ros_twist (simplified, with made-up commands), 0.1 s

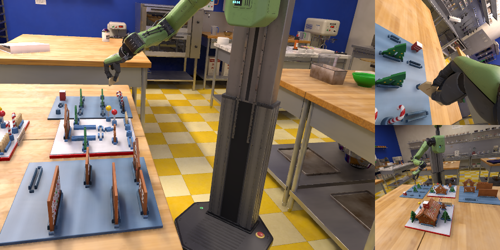R 299 -511 122, -25 -20 -95, 26 -96 14, 0, tips 14 40 124, 24 55 126, 6 55 125, -10 43 56. Base. Camera 1301 533 471, -79 -49 -36, -55 83 8

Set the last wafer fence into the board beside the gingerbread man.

twist: {linear: {x: 0.042, y: -0.007, z: 0.058}, angular: {x: -0.04, y: 0.03, z: -0.56}}
gripper: {position: 0.000}
thumb: {thumb_x: 0.000, thumb_y: 0.000, thumb_z: 0.000}
index: {index_x: 0.000, index_y: 0.000, index_z: 0.000}
middle: {middle_x: 0.000, middle_y: 0.000, middle_z: 0.000}
ring: {ring_x: 0.000, ring_y: 0.000, ring_z: 0.000}
cmd_vel: {linear: {x: 0.000, y: 0.000}, angular: {z: 0.00}}
